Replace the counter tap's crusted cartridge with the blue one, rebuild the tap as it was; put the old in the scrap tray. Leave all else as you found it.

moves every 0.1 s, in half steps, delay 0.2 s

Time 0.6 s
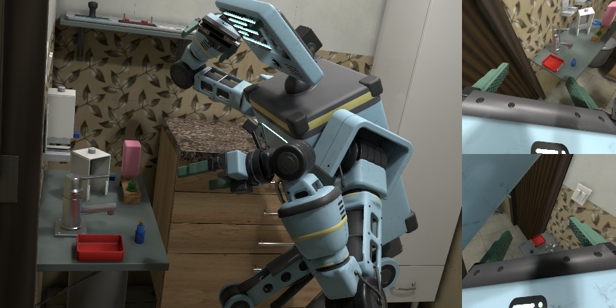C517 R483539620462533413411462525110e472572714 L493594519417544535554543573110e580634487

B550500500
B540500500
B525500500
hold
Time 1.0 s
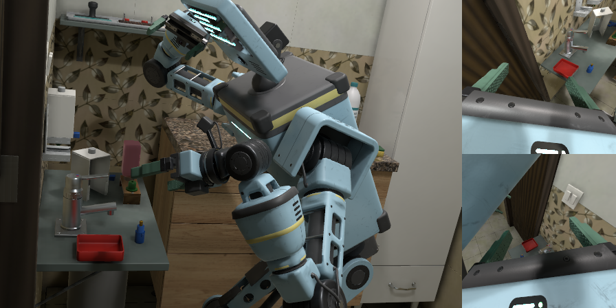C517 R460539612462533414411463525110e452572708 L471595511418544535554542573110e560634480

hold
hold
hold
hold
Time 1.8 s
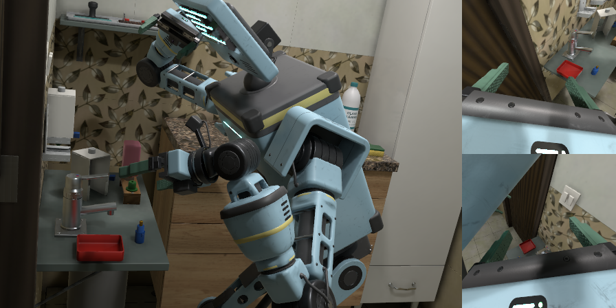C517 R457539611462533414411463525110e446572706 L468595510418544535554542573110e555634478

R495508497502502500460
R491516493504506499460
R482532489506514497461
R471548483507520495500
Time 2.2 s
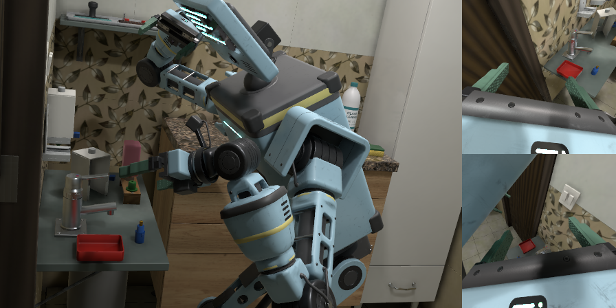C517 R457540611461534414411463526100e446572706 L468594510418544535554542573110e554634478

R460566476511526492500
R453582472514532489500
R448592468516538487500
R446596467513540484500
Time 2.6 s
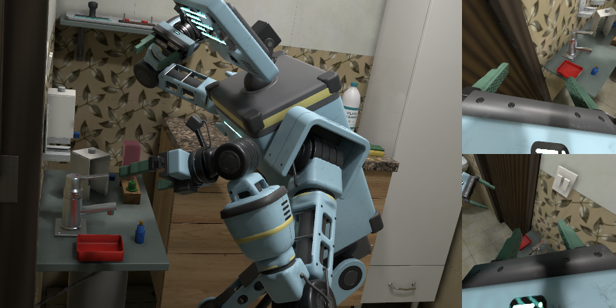C517 R450552606450542424414465537068e445572703 L468594511418544535554542573110e554634478

R446598467511540480500
R446600467510542478500
R447600464508544476500e480510441
R449598464504544477500e485506448
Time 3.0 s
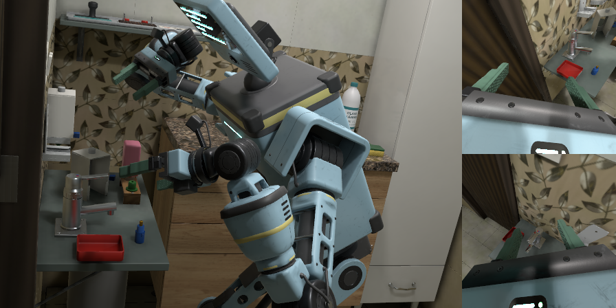C517 R438574599438556446424471558068e439575691 L468594510418544535554542573110e554634478

R449598464500544476500e488506453
R449600464496544474500e490520451
R451596464492542475500e492536451
R456594465490540477500
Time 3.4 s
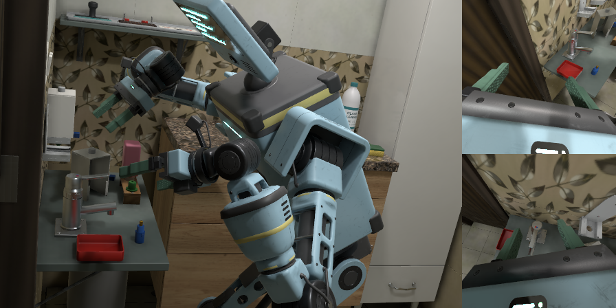C517 R427595591435569468442482580068e435577679 L468594510418544535554542573110e554634478

R462588470489536482500
R469580475489530486500
R479562481492520489500
R486548488495512493500
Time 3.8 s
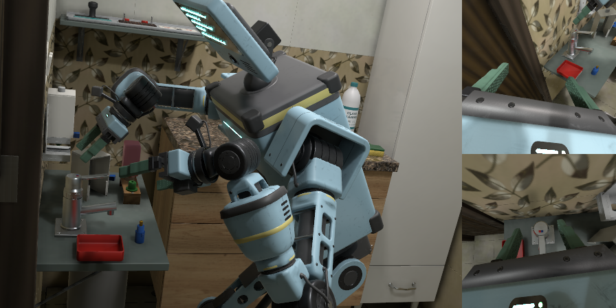C517 R418615585439577481465495594068e434587669 L468595510418544535554542573110e554634478

R493530495495506497500
R498518498
hold
hold
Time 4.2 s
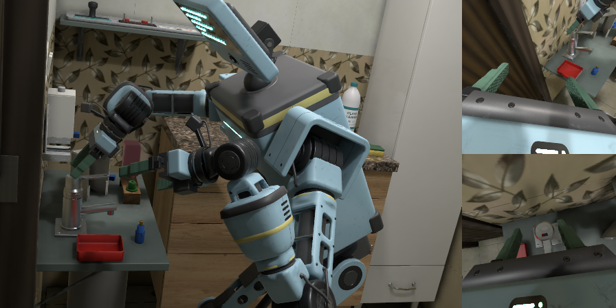C517 R415625583441579483473500596068e434594666 L468594510418544535554542573110e554634478

R500500500
hold
R500502500500500500488
R498506500
R496512503
R495522505
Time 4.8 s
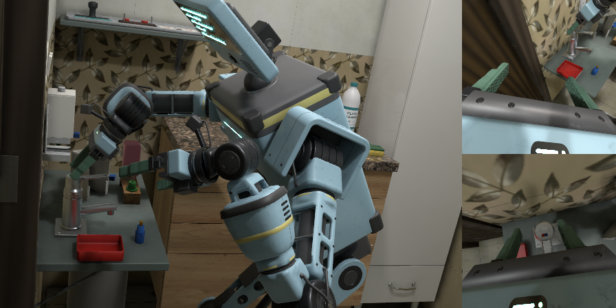C517 R415625583441579483473501596066e434594666 L468594510418544535554542573110e554634478

R493528505
R492530503
R492528503
R494522503
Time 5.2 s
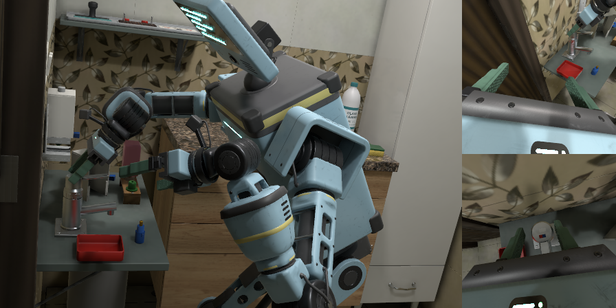C517 R414630584441579483473500596056e435597668 L468594510418544535554542573110e554634478

R498512502
hold
hold
R500500500500500500460
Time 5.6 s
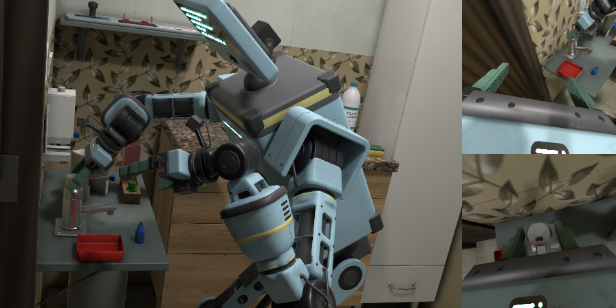C517 R413634584441579483473500596056e435599669 L468594510418544535554542573110e554634478

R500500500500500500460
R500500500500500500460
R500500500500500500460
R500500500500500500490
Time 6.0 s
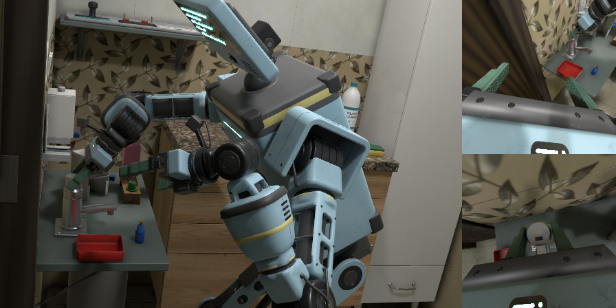C517 R413634584441579483473500596042e435599669 L468594510418544535554542573110e554634478

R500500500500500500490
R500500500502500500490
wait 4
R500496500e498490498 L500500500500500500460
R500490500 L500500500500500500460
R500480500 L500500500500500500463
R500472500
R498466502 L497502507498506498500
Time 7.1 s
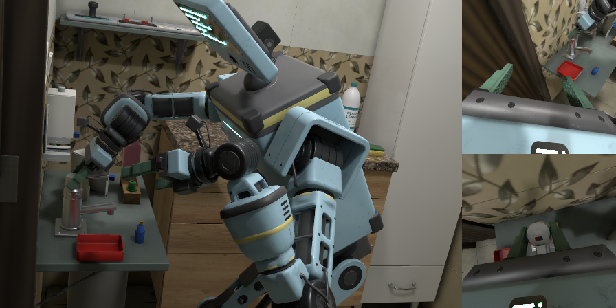C517 R413634584441579483473500596041e435598669 L468594510418544535554542573089e554634478

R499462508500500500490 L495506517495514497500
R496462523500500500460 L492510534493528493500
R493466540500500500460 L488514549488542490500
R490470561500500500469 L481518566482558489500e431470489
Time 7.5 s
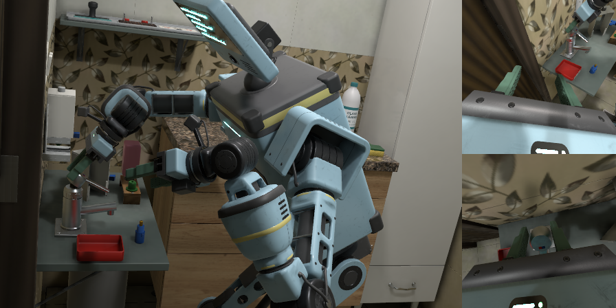C517 R413627585441579484473500596042e435594669 L467595512420546539558543569066e553633477

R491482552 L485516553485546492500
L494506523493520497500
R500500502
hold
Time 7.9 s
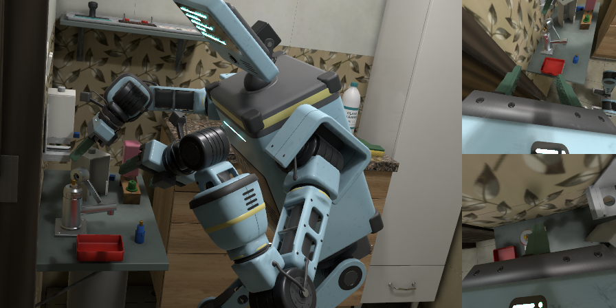C517 R411620595441579484473500596000e436591679 L464599524440556557580544541066e542628475

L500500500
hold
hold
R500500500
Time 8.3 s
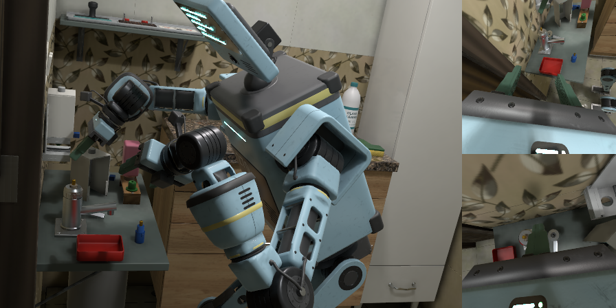C517 R411620596441579484473500596000e436591679 L464599524441556558581543539066e541628475

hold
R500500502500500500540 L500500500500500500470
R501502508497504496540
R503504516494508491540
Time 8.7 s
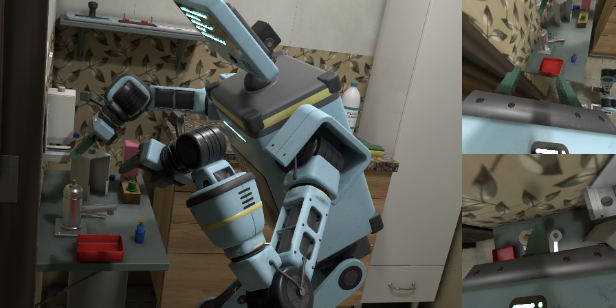C517 R411620596441579484473500596000e436591679 L464599524441556558581543540066e541628475

R507504527489516482540
R511506541485524472534
R518504556480534463500 L493504507500504500500
R523502565474542456500 L484508515498508500500
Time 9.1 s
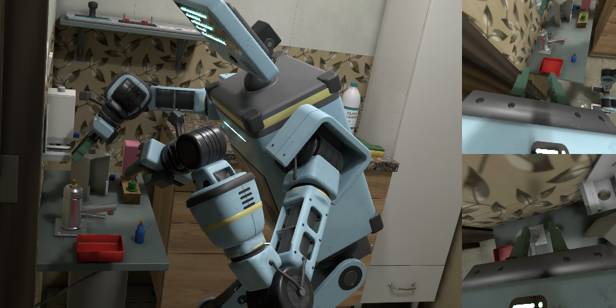C517 R412621599446582484480506598042e437592682 L464599524441556558581543540036e541628475

R529496566471548450500 L470512529496512503500
R537488565469552446500 L459518543494520503500
R543478560468554445500e534498569 L446526564493528505500
R544472553469554446500e538492571 L436532580489532506500
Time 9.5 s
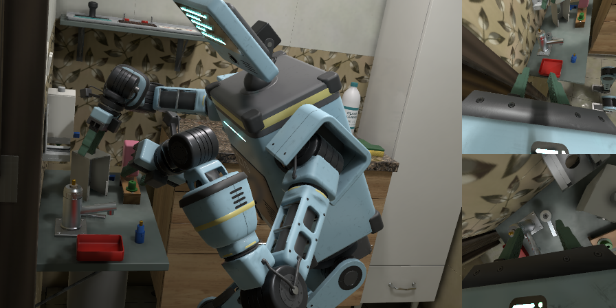C517 R417621612468593480514525596062e441595695 L461600527444557561583545534036e538628477

R542464546471554446500e542490570 L436536592485536507500
R543454541471554446500e546488567 L442536599483538507500
R542448535471552446500 L449538604479538510500
R541446529471548448500 L455540607475540510500
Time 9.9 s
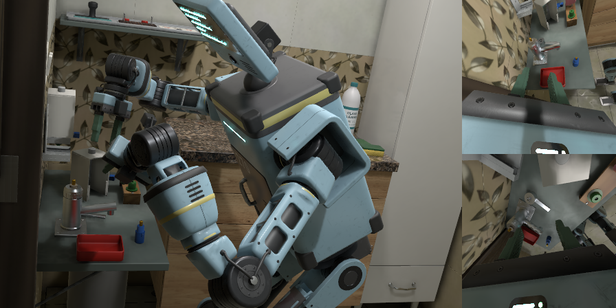C517 R426615624495593465562531572062e450594710 L448607544457560568586549510036e521629485

R535450525474540456500 L464540610471540511500
R528456520480532463500 L470544609470542513500e427480571
R518468511485522474500 L475550606464544514500
R509480507491514483500 L479554603460546517500
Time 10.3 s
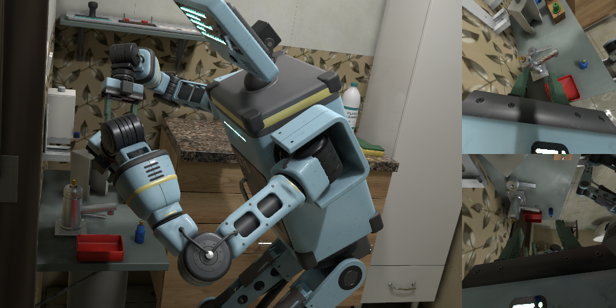C517 R435604630511582444591514539062e460591723 L438616567474570566581554475036e503626498

R505490503494508491500 L482558596454546518500
L484562588449548521500
L482562576443550524500
L480562560439550524500
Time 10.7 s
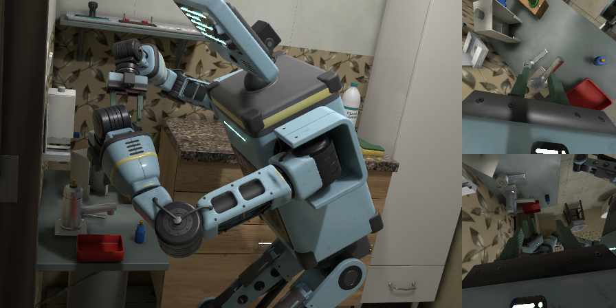C517 R437598632515575436597503526062e465589727 L433628589485585550559548435036e489619515

L478560540443544522500
L480560526451536521500
L482554515464526516500e494494546
L487546508475518510500e499504533
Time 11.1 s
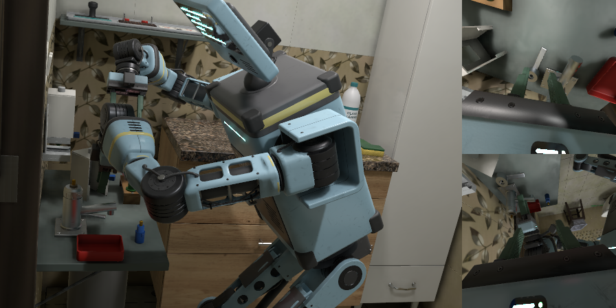C517 R437598632515575436597503526062e465589727 L429641603482597515523519405036e480608532

L492536503487510506500
L498524500
L500514500
L500506500
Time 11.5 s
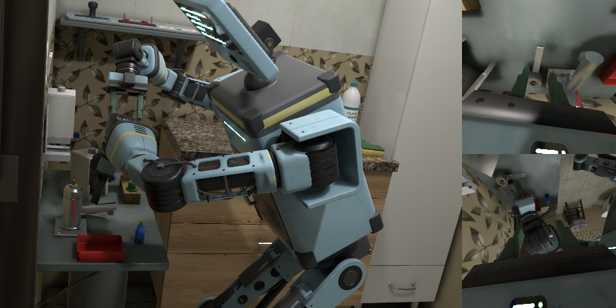C517 R437598632515575436597503526062e465589727 L426651605474597498507500400036e479607540

hold
hold
L500504502500498500500
L501512504
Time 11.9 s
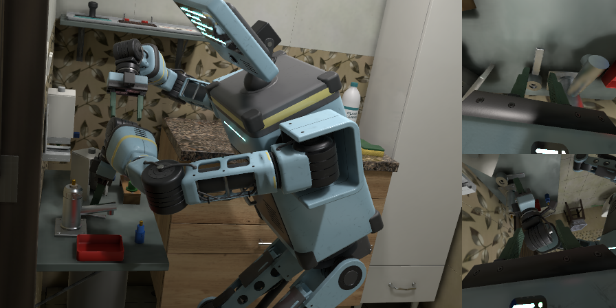C517 R437598632515575436597503526062e465589727 L426653605474597498507500400036e479608540

L503524506500496500500
L503534506500494500500
L501536506
L501532504500498500500
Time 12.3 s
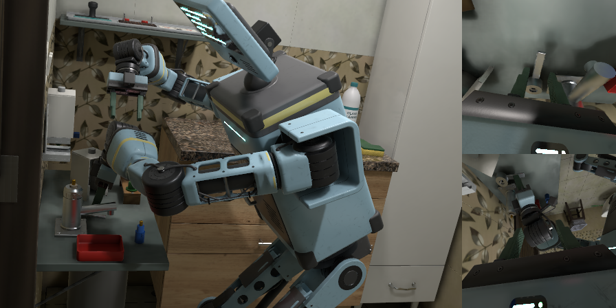C517 R437598632515575436597503526062e465589727 L426657606474597498510500400036e479609541

L500520502
L500510500
L500504500
hold
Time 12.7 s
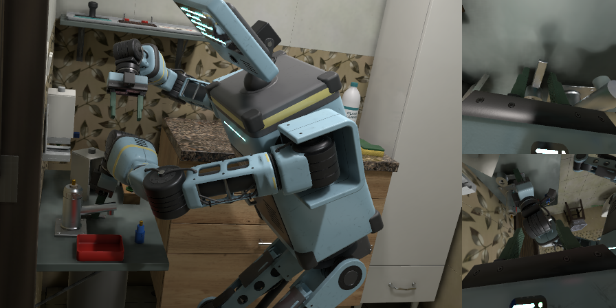C517 R437598632515575436597503526062e465589727 L427663607474597497511500401036e480612542

hold
L500500500500500500464
hold
hold
hold
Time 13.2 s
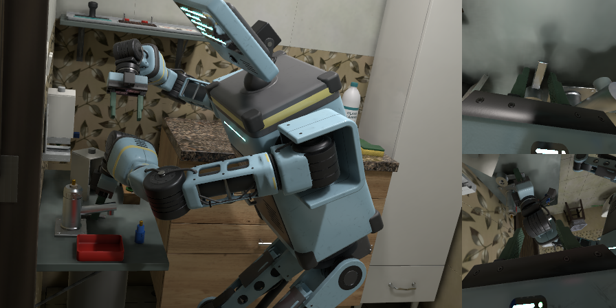C517 R437598632515575436597503526062e465589727 L427663607474597497511500401036e480612542

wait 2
L500496500
L500490500
L500478500
L500466500
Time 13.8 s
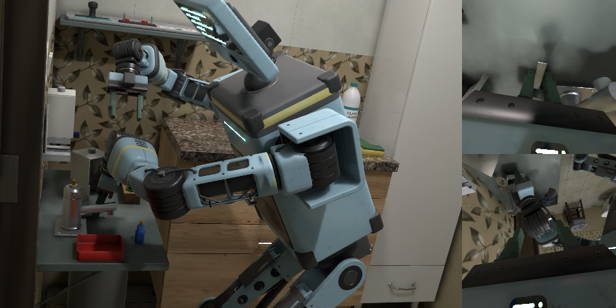C517 R437598632515575436597503526062e465589727 L427663607474597497511500401017e480612542

L500452500
L500440500e492478499
L500432500
L500432500
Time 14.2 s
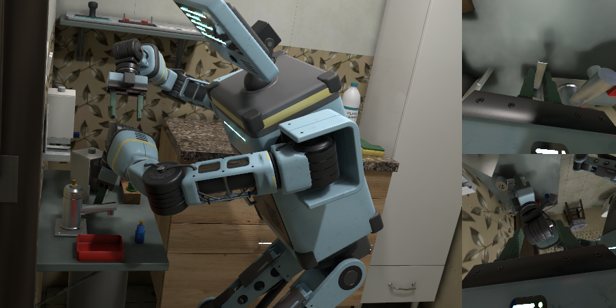C517 R437598632515575436597503526062e465589727 L427656607474597497511500401017e479609542

L500436500
L500448500
L500462500e493468497
L500476500e493470497
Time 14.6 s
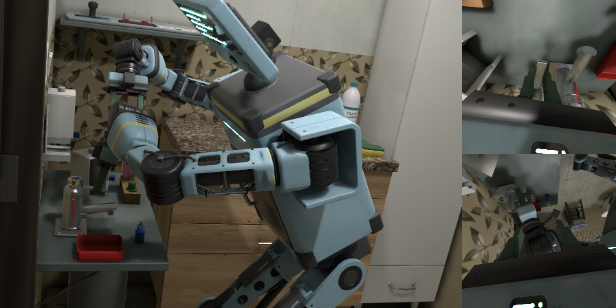C517 R437598632515575436597503526062e465589727 L427642607474597497511500401017e477603542

L500486498e495480497
hold
L500498500
hold
